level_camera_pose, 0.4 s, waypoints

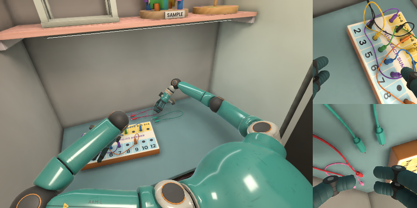R -36 648 938, -64 74 -23, 11 -21 -97, 22, tips 0 -20 129, 12 19 131, -12 19 131. L -256 542 515, -48 83 30, 23 -21 95, 107, tips 0 63 146, 12 -62 147, -12 -61 147. Base. Camera 716, -2 54 84, 100 4 0
R491662484436574477511479403022t500500500i500500500m500500500 L436635379452583530523479595107t500500500i500500500m500500500 B500500500

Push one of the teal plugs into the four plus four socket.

R491664484436573478511480403022t500501499 L436635379452583530523479595108t500499499
